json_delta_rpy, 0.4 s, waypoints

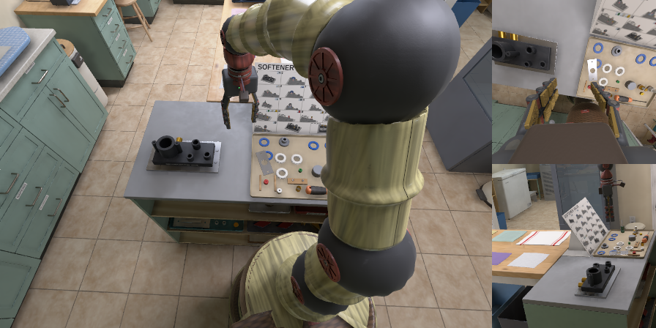R 546 15 274, -1 1 -100, -14 -99 -1, 74. Camera 41 170 861, 49 -17 -86, -32 -95 0

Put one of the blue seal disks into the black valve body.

{"arm": {"position": {"x": 49.3, "y": -101.3, "z": -130.0}, "rotation": {"roll": -0.2, "pitch": -0.2, "yaw": -10.1}, "grip": 0.44}}
